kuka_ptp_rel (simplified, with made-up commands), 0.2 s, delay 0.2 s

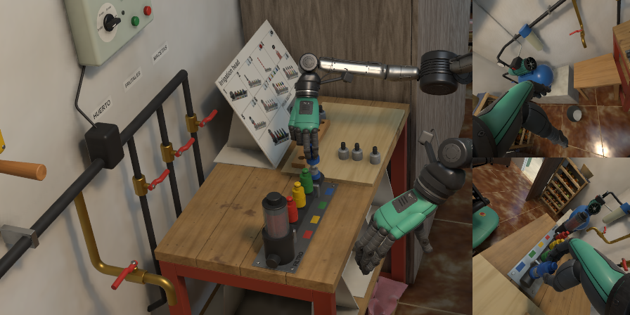R joints 45 39 -16 64 78 -94 -81, 535 -342 886, 2 1 -100, 17 99 1, 22, tips 15 28 124, 24 65 125, 7 66 125, -10 43 56, -22 42 51. L joints 54 86 -36 132 67 -81 55, 428 305 1075, 0 0 -100, -99 -17 0, 96, tips 15 12 123, 21 -106 124, 4 -106 125, -13 -107 122, -28 -104 102. Torso joints 285. Base. Camera 594 1346 1970, 7 -84 -54, -99 -1 -11

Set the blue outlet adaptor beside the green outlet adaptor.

R: PTP_REL {A1 -0.36, A2 -0.39, A3 -0.15, A4 -0.99, A5 -0.27, A6 0.78, A7 -1.01}
R: GRIP(6.5)
